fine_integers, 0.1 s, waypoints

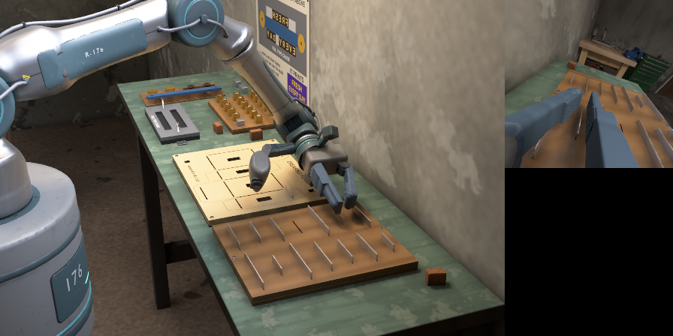R 599 244 41, 38 -88 -29, -91 -41 5, 13. Base. Camera 586 -912 651, -12 90 -42, 99 11 -3
59854,24400,4076,17824,-11015,12716,1300,0,0,0

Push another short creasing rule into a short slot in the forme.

59854,24365,2898,17834,-11012,12721,1300,91,-36,-1
